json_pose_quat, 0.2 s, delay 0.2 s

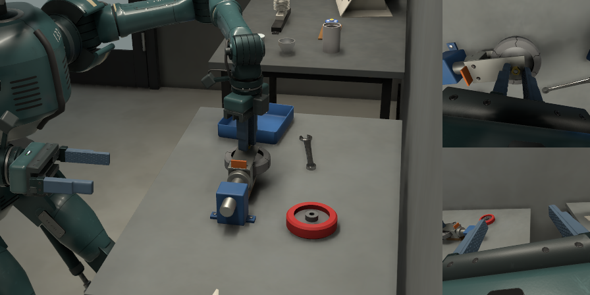R 438 -263 239, 92 38 -8, 39 -91 12, 110. L 498 181 97, -1 0 -100, 10 100 0, 23. Base. Camera 1096 -1073 804, -41 79 -46, 89 45 -3
{"right": {"position": [0.438, -0.263, 0.239], "rotation": [0.090, -0.710, -0.187, -0.673], "gripper": 0.110}, "left": {"position": [0.498, 0.181, 0.097], "rotation": [0.004, -0.049, -0.999, 0.002], "gripper": 0.023}, "base": [0.000, 0.000, 0.000]}

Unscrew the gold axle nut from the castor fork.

{"left": {"position": [0.498, 0.181, 0.096], "rotation": [0.004, -0.043, -0.999, 0.002], "gripper": 0.000}}
